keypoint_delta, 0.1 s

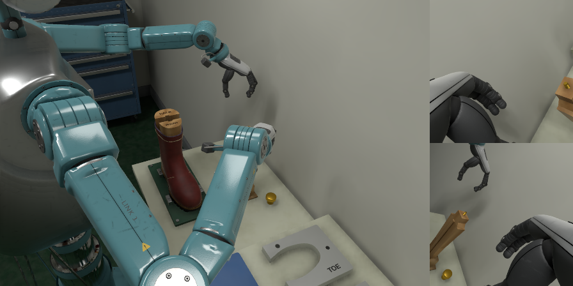R 116 542 636, 13 95 27, 42 -30 86, 55, tips 16 12 124, 21 81 125, 5 82 125. L 85 577 1001, 2 100 -2, -100 2 -6, 56, tips 15 -11 124, 21 -82 125, 4 -83 125. Base. Camera 924, 1 62 79, 100 -1 0

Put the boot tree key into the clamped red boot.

R504501493501502497508498503t500500500i500500500m500501500 L519509455496499488501501516t500500500i500500500m500500500 B500500500
